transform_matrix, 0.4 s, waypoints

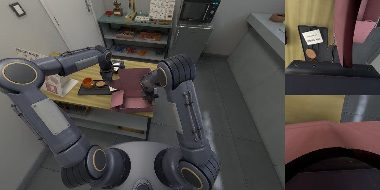R 472 -71 32, 1 -21 -98, 5 -98 21, 24. L 525 210 183, 4 5 -100, -100 -1 -4, 2. Base. Head 0 54. Camera 46 2 716, 58 0 -81, 0 -100 0
right matrix: 0.999 0.049 0.008 0.472 0.050 -0.976 -0.213 -0.071 -0.002 0.213 -0.977 0.032; gripper: 0.024
left matrix: 0.011 -0.999 0.036 0.525 -0.999 -0.009 0.051 0.210 -0.051 -0.036 -0.998 0.183; gripper: 0.002
base: 0.000 0.000 0.000
head: -0.001 0.949

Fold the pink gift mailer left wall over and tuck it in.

right matrix: 0.999 0.050 0.008 0.472 0.051 -0.971 -0.235 -0.072 -0.003 0.235 -0.972 0.031; gripper: 0.021
left matrix: 0.002 -0.999 0.035 0.525 -0.998 0.000 0.059 0.209 -0.059 -0.035 -0.998 0.181; gripper: 0.032
head: -0.002 0.947
